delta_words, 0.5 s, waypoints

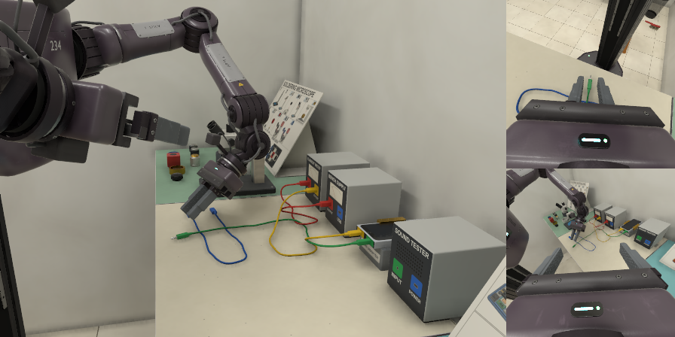R -133 96 463, 33 34 88, 93 7 -37, 110. L -138 371 880, -66 64 -40, -52 0 85, 26. Base. Camera 433, 0 30 96, 100 0 0

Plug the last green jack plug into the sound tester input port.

R left 1 tipaway 0 L left 13 down 48 near 8 tipnear 1 cw 3 B500500500
